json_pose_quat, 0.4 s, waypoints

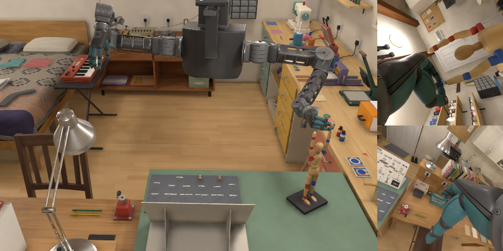R 478 -434 609, 0 0 -100, 100 0 0, 96, tips 15 -12 123, 21 106 124, 4 106 125, -13 107 122. L 517 586 403, 49 87 1, -84 48 -24, 8, tips 18 -27 106, 19 -55 108, 6 -44 71, -10 -41 63. Base. Camera 1866 241 1186, -84 -17 -52, -20 98 0
{"right": {"position": [0.478, -0.434, 0.609], "rotation": [0.000, -0.707, -0.707, 0.000], "gripper": 0.096, "thumb": [0.015, -0.012, 0.123], "index": [0.021, 0.106, 0.124], "middle": [0.004, 0.106, 0.125], "ring": [-0.013, 0.107, 0.122]}, "left": {"position": [0.517, 0.586, 0.403], "rotation": [0.652, -0.425, 0.561, 0.282], "gripper": 0.008, "thumb": [0.018, -0.027, 0.106], "index": [0.019, -0.055, 0.108], "middle": [0.006, -0.044, 0.071], "ring": [-0.010, -0.041, 0.063]}, "base": [0.000, 0.000, 0.000]}

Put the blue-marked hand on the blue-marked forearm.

{"left": {"position": [0.517, 0.585, 0.394], "rotation": [0.651, -0.427, 0.559, 0.284], "gripper": 0.006, "thumb": [0.017, -0.028, 0.105], "index": [0.019, -0.053, 0.107]}}
